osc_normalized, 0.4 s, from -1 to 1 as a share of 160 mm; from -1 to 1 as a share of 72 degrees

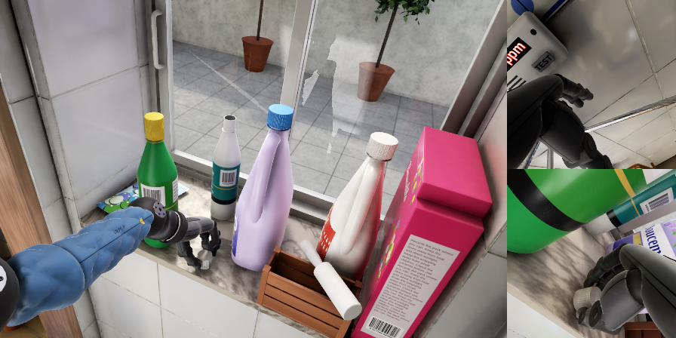R 434 -538 23, 3 -34 -94, 100 -7 5, 28, tips 17 23 123, 25 67 124, 6 68 124, -13 40 63. L 478 250 477, 0 0 -100, -100 0 0, 96, tips 17 13 122, 29 -106 123, 6 -107 125, -18 -107 121. Camera -23 -793 630, 78 28 -56, 40 -91 11

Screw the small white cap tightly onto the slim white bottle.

[0.003, 0.003, 0.168, 0.000, 0.000, 0.000, 0.75, 0.001, 0.014, 0.001, 0.000, -0.011, -0.003, 0.000, -0.014, 0.000, 0.000, 0.000, -0.010, 0.000, 0.000, 0.000, 0.000, 0.000, 0.000, -1.00, 0.000, 0.000, 0.000, 0.000, 0.000, 0.000, 0.000, 0.000, 0.000, 0.000, 0.000, 0.000]
